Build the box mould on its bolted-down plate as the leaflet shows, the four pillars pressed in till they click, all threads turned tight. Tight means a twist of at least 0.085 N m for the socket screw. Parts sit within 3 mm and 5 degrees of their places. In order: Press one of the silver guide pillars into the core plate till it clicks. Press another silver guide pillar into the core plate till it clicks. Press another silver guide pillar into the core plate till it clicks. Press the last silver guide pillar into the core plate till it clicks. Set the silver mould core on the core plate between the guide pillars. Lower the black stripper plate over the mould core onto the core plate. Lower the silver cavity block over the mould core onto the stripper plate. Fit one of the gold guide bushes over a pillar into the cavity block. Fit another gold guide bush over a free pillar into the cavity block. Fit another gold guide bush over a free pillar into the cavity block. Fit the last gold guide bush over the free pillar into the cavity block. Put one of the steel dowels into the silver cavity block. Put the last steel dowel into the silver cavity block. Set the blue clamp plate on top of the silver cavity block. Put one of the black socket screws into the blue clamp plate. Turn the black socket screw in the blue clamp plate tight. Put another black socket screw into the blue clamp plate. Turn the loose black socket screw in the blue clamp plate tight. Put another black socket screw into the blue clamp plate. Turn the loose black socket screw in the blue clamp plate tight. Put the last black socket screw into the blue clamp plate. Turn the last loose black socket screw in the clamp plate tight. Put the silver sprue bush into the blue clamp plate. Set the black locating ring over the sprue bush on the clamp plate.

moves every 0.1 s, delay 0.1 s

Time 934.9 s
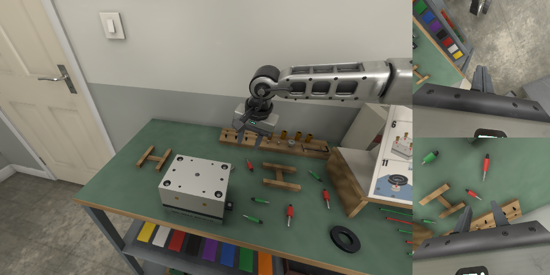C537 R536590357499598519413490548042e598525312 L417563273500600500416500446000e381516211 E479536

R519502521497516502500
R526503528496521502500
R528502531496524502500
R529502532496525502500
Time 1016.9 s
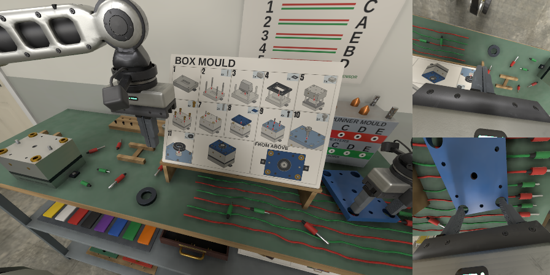C537 R608606311500600500600500498077e622527244 L474563322500600500402500521000e405516304 E524536

R500507499
R500507500
R500505500
hold
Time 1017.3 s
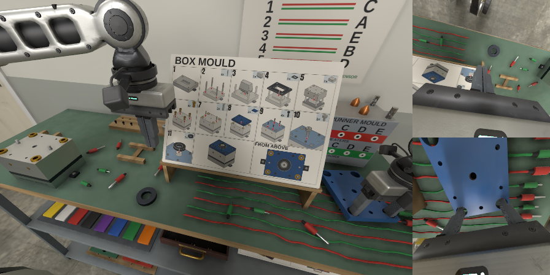C537 R608608311500600500600500498077e622528244 L474563322500600500402500521000e405516304 E524536

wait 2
R500501499500499500500
R500502498500498500500
R500502496500496500500
R501501494500494500500
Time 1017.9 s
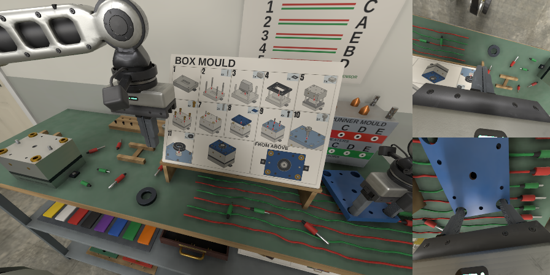C537 R608609311500600500600500500077e622529244 L474563322500600500402500521000e405516304 E524536

R501501492499493500500
R500500492500493500500
R500500493500492500500
R501500493500492500500
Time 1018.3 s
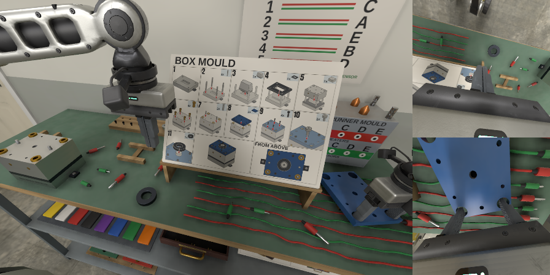C537 R609609308500600500600500508077e623529242 L474563322500600500402500521000e404516304 E524536

R501500494500494500500
R500500495500496500500
R500500498
R500500500499501500500
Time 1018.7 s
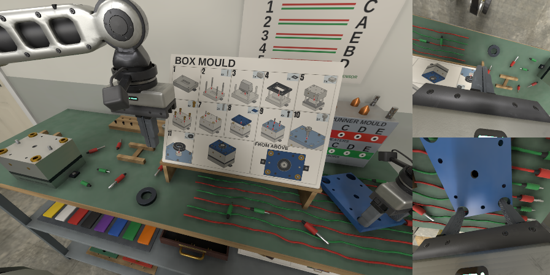C537 R609609306500600501598500518077e624529239 L474563322500600500402500521000e405516304 E524536

R500500501
R500500501500501500500
hold
hold
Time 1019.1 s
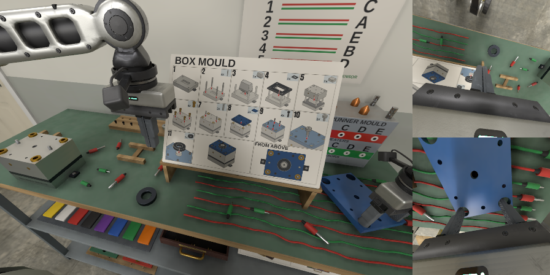C537 R609609306500600500599500517077e624529240 L474563322500600500402500521000e405516304 E524536

hold
R500498500 L503501500
R500490500e499491499 L517504498502499499500
R501481502502500501500e500489496 L533507496504498498500
R510480512509499504500 L545509494505497496500
R521484524518498507460 L551511494506497496500
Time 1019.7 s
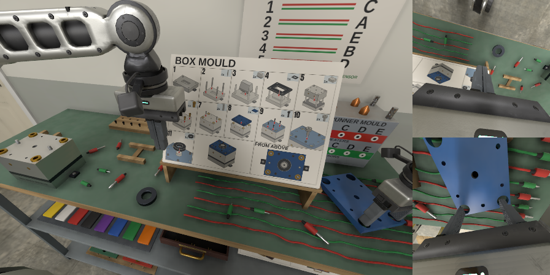C537 R609606306500600500599500517077e624526239 L479564322501600501402501520000e410514307 E524536

R531489534524498510460 L554512493506497496500
R535492538526498511460 L555511493506497495500e548484516
R531499534525498509462 L554511494506497495500e550485512
R523504526521498507500 L554511494507497495500e553488509
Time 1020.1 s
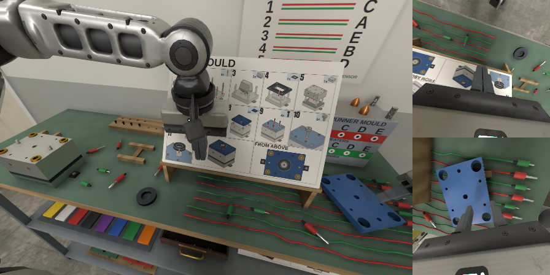C537 R620600319486594531597508521026e627531232 L503569319506599511401504515000e428507315 E524536

R513504513513499505500 L554512494507496495500e554493507
R504501505 L554511494506496495500e555496504
R500500501501500500500 L554511494506497495500e555498500
L554511493506497495500e555500496
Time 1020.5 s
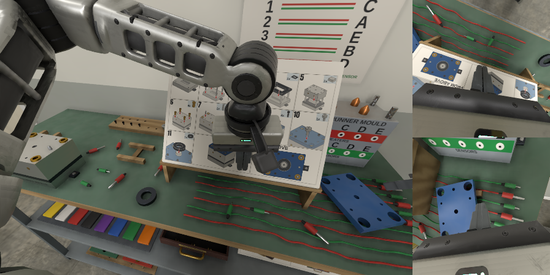C537 R627600326478584549596511525000e628537230 L526574317511597521401509510000e451503319 E524536

L555511493507497495500e554503493
L554511494507497495500e553505489
L554511494506497495500e552508486
L554511494506496495500e550511483
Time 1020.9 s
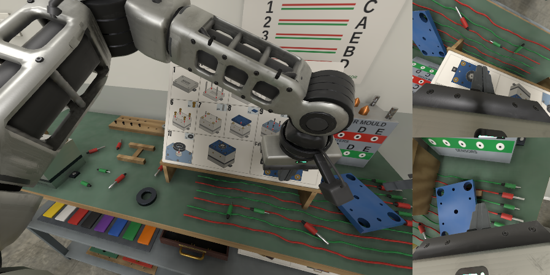C537 R627601326478585549596510525000e628537230 L546579315515594530401513507000e475504316 E524536

L554510494507496495500e550514479
L554511495507497495500e547516476
L554510496507497495500
L551511500507497495500e540527477
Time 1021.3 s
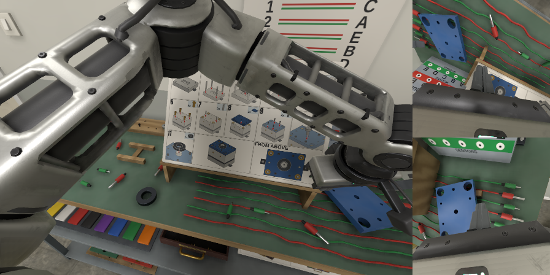C537 R627600326478585549596510525000e628537230 L572584312519590540402520503000e496510308 E524536

L536518511507496495500e527535489
L519526522507496495500e512537501
L507532519507497496500e504538506
L502531509505498496500e501536507
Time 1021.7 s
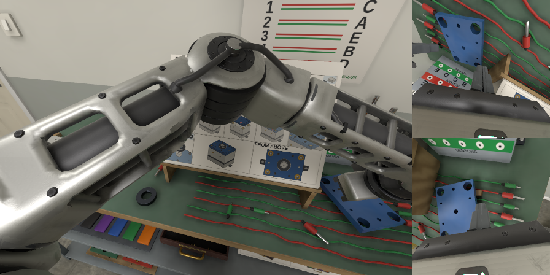C537 R627601326478585549596510525000e628537230 L587592316522584550403525500000e508523303 E524536

L500520502503499498500
hold
hold
hold
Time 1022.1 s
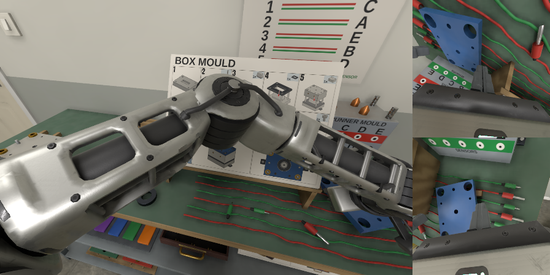C537 R627601326478585549596510525000e628537230 L588601318523581554404528500000e509533304 E524536

hold
R499509500 L500509502e498510502
R499518500 L499518503e499520503
R500522500e500504502 L499523503e499521501
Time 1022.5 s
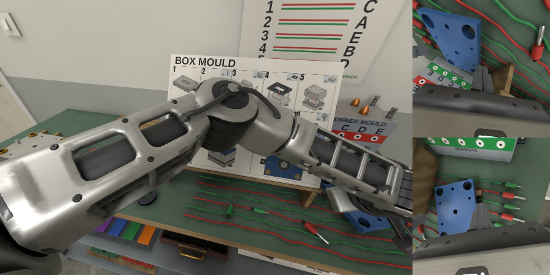C537 R626603326478585549596510525000e628537230 L588603319524581554404528500000e509534304 E524536

R500519500 L500521501
R500512500 L500514499501500499500
R500505500 L501505500e500509500
R497501500 L503501500e501510499
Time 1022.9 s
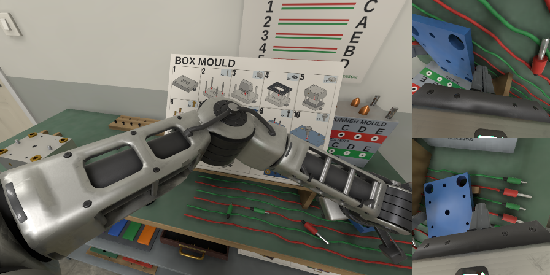C537 R626610326478585549596510525000e628540232 L588610319524580555404529500000e508541304 E524536

R494501499 L505501501e502507497
R494500498 L506500501e503503496
R495500498e501502496 L506499501e503503496
R494500499 L505500501
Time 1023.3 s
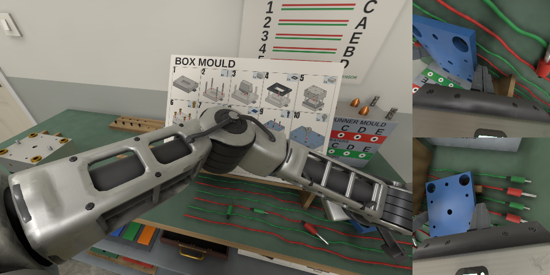C537 R624610326478585549596510525000e628540231 L590611320524580555404529500000e509545303 E524536

R494501500 L505500501500500500500
R494501500 L505500501
hold
hold
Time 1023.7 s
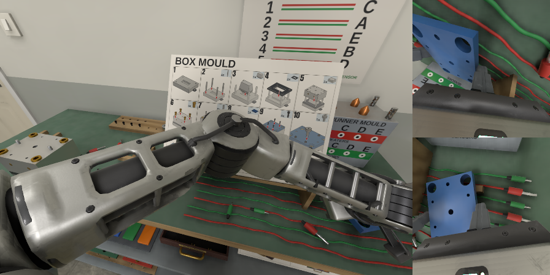C537 R624610326480585549597509524000e628540231 L590611320522581555404527499000e510545302 E524536

hold
R494498500 L504498501
R494496500 L504495501
R494494500 L504493501
R494490500 L504489500
R494481500 L504480499
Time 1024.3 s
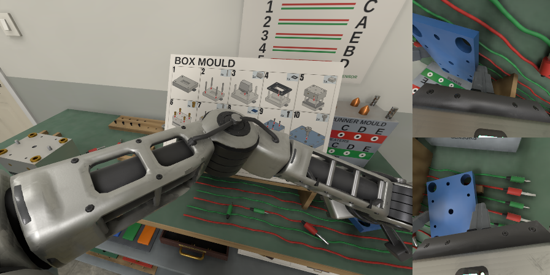C537 R624609325480585549597509524000e628540230 L590610320522581555404527499000e510545302 E524536

R494471500 L504470500
R493462500 L503461500
R493457500e502492497 L503456500e497474503
R493454500e500484495 L503454499
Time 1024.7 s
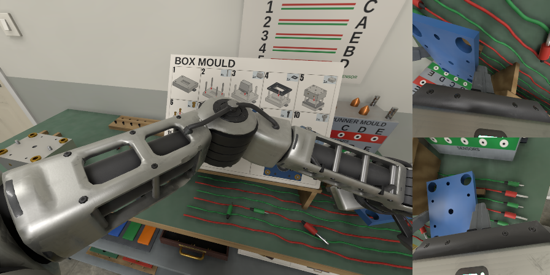C537 R624599325480585549597509524000e629536228 L590600320522581555404527499000e509540304 E524536

R493455497e500481494 L503454497
R490459488e501483485 L500459488
R486467477 L496465477
R482476468 L492475467
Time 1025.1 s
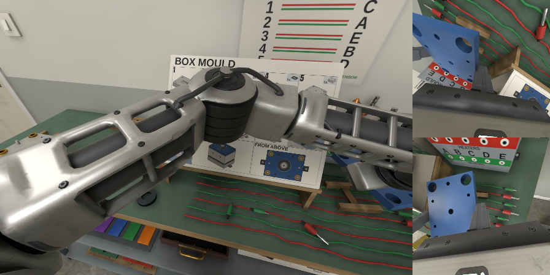C537 R624581323480585549597509524000e629529224 L590582318522581555404527499000e508529304 E524536

R479480466 L489480466
R476477472 L485477472e493482502
R473470481500499502500 L482469482
R471464492 L480463493500501498500
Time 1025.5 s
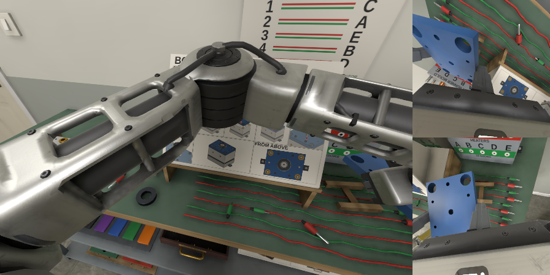C537 R618572310480585549597509524000e630528211 L584573305522581555404527499000e506523304 E524536

R471462498 L480462499
R471460502 L481461502
R471460502 L481460503
R472461501 L481460503e480478505
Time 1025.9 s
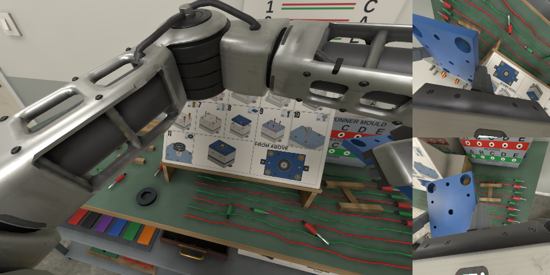C537 R608558308480585549597509523000e630523211 L575558303523581554404527499000e499515307 E524536

R472462501 L481462502
R475467501e495483508 L485468501
R480474501e495485506 L489475501
R487485500 L495484501
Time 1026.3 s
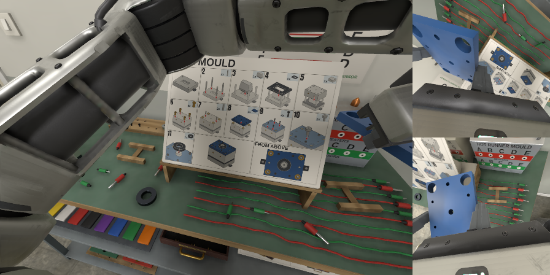C537 R600544309480585549597509523000e628517215 L567545303522581554404527499000e492507309 E524536

R492493500
hold
hold
hold
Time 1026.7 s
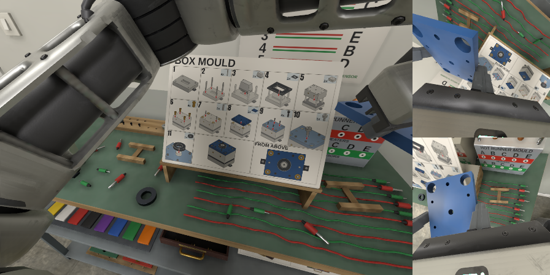C537 R598540309480585549597509523000e627515216 L564540303522581554404527499000e490505309 E524536

hold
B499500501
B499500504
R494497499 B498500506
B497500509
B495500511
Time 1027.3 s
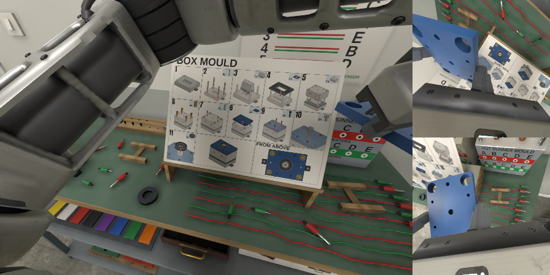C537 R598540309480585549597509523000e627515216 L564540303522581554404527499000e490505309 E524536

B495500513
B494500514
B494500515
B493500516
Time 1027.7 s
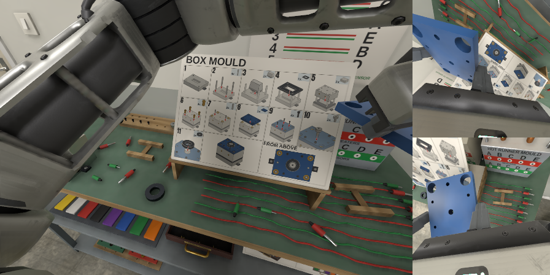C537 R598540309480585549597509523000e627515216 L564540303522581554404527499000e490505309 E524536

B493500517
B493500517
B493500517
B494500516
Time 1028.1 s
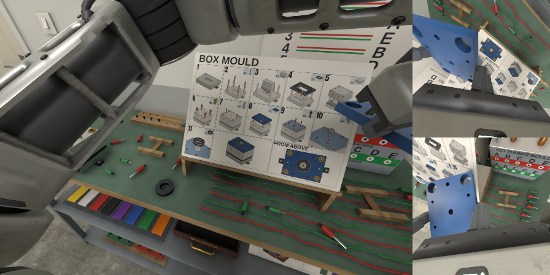C537 R598540309480585549597509523000e627515216 L564540303522581554404527499000e489505309 E524536

B494500515
B495500514
B495500512
B496500510
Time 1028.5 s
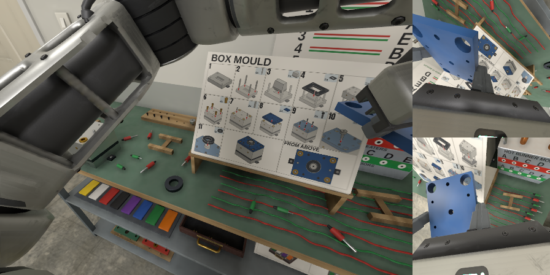C537 R598540309480585549597509523000e627515216 L564540303522581554404527499000e490505309 E524536

B497500508
B498500506
hold
hold
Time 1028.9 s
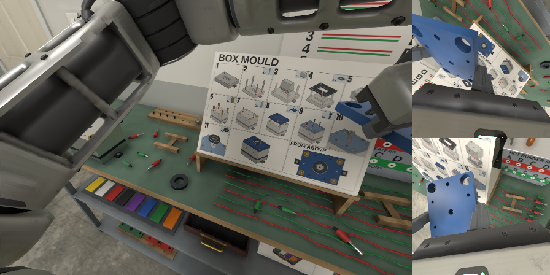C537 R598540309480585549597509523000e627515216 L564540303522581554404527499000e490505309 E524536

B499500502
B498500505
B497500507
B496500509
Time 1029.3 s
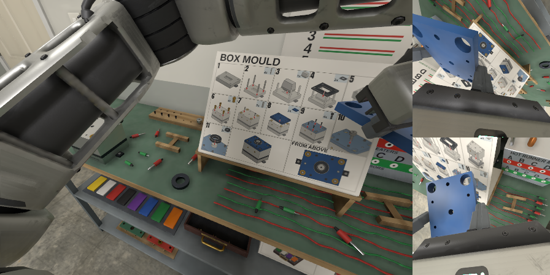C537 R597540309480585549597509523000e627515216 L564540303522581554404527499000e490505309 E524536

B495499511
B495499513
B494500514
B494500515
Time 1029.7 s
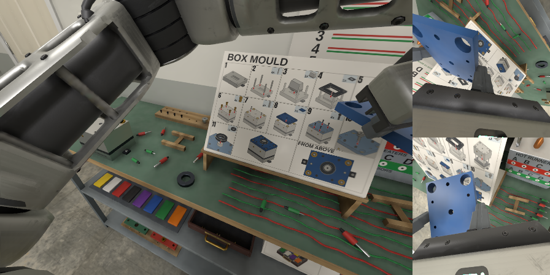C537 R598540309480585549597509523000e627515216 L564540303522581554404527499000e490505310 E524536

B493500516
B493500517
B493500517
B493500517
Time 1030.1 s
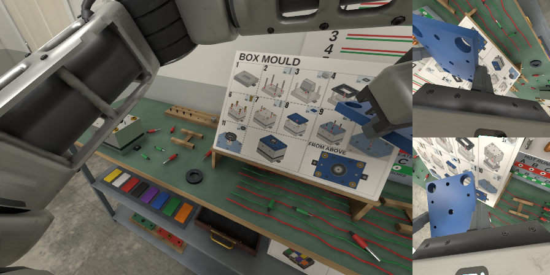C537 R598540309480585549597509523000e627515216 L564540303522581554404527499000e490505309 E524536

B494500517
B494500517
B494500515
B494500514
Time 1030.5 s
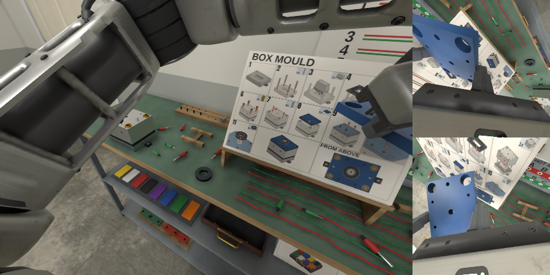C537 R598540309480585549597509523000e627515216 L564540303522581554404527499000e490505309 E524536

B495500512
B496500510
B497500508
B497500506
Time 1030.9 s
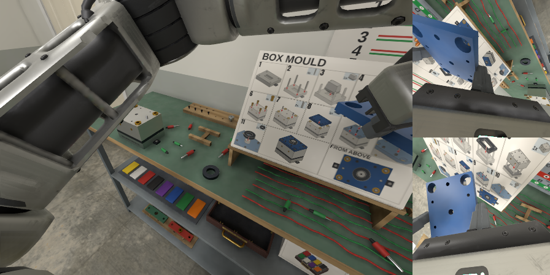C537 R598540309480585549597509523000e627515216 L564540303522581554404527499000e490505309 E524536

B498500504
hold
B500500502
B499500503
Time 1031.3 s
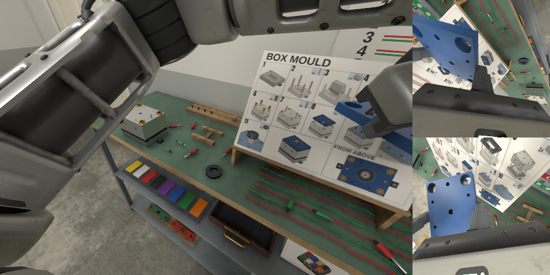C537 R598540309480585549597509523000e627515216 L564540303522581554404527499000e490505310 E524536

B498500506
B497500508
B496500510
B495500512
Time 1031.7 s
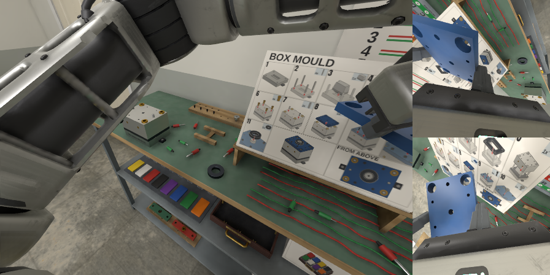C537 R598540309480585549597509523000e627515216 L564540303522581554404527499000e490505309 E524536

B494500514
B494500515
B493500516
B493500517
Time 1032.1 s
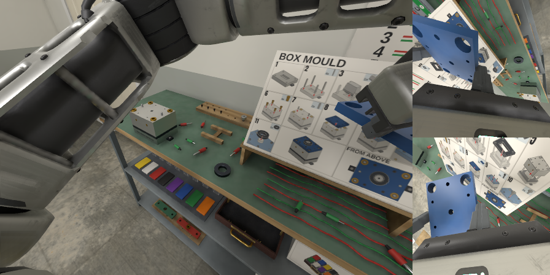C537 R598540309480585549597509523000e627515216 L564540303522581554404527499000e490505309 E524536

B493500517
B493500517
B493499517
B494499517
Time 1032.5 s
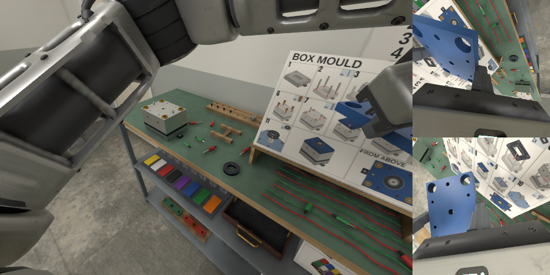C537 R598540309480585549597509523000e627515216 L564540303522581554404527499000e490505309 E524536

B494500515
L503498501 B494500514
B495500513
B496500511
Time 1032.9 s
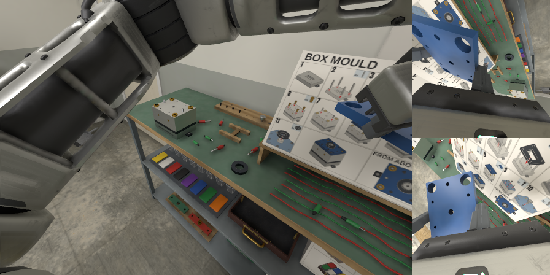C537 R598540309480585549597509523000e627515216 L564540303522581554404527499000e489505309 E524536

B496500509
B497500507
B498500504
B499500502
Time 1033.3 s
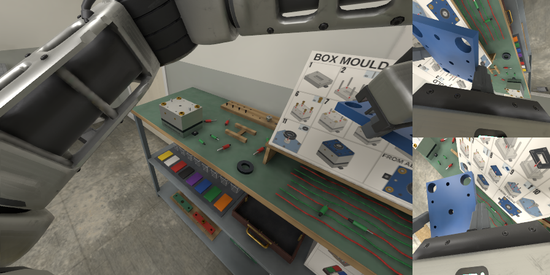C537 R598540309480585549597509523000e627515216 L564540303522581554404527499000e490505310 E524536

B497500507
B493500518
B490500524
B493500518
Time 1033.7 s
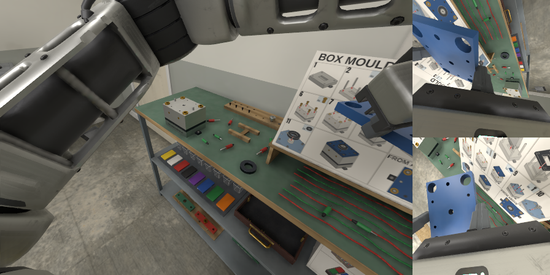C537 R597540309480585549597509523000e627515216 L564540304522581554404527499000e489505309 E524536

B498500508
B501500503
B503500504
B504500506
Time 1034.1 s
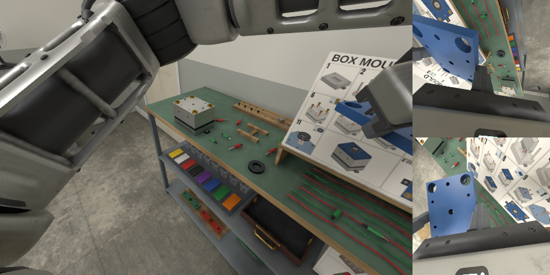C537 R598540309480585549597509523000e627515216 L564540303522581554404527499000e490505310 E524536

B505500509
B506500511
B507500513
B507500515
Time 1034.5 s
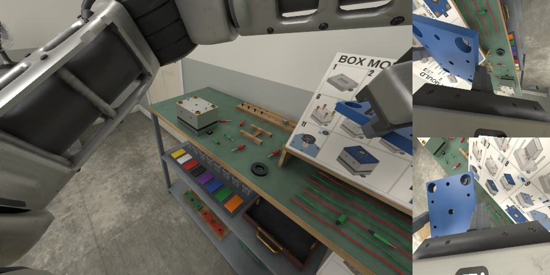C537 R598540309480585549597509523000e627515216 L564540304522581554404527499000e490505310 E524536

B508500516
B509500517
B509500517
B509500517
